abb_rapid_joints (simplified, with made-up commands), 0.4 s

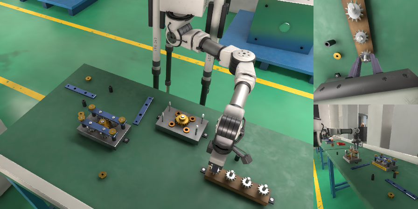R joints -64 94 88 71 87 93 92, 791 295 72, 0 0 -100, 99 -16 0, 28. Torso joints 622. Base. Camera 1297 241 887, -65 -22 -73, -31 95 -1
MoveAbsJ [-63.9,94.4,87.9,71.1,86.7,93.3,91.8], v10, fine, tool0;
g_MoveTo 27.7;
Set_torso [622.3];
Set_base [0.0,0.0,0.0];

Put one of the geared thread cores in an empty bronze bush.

g_MoveTo 6.7;
